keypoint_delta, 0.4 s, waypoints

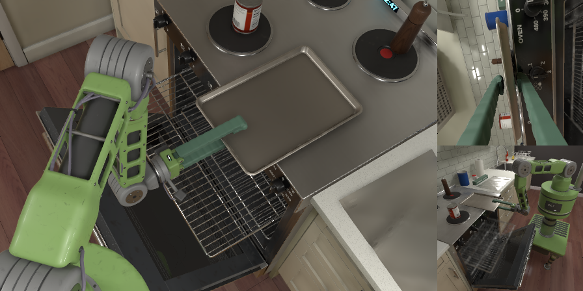R 119 1115 639, 85 -1 53, 1 100 0, 32. Camera 1498, 6 88 47, 100 -6 0

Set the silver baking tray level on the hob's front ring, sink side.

R456497473499495499500504499
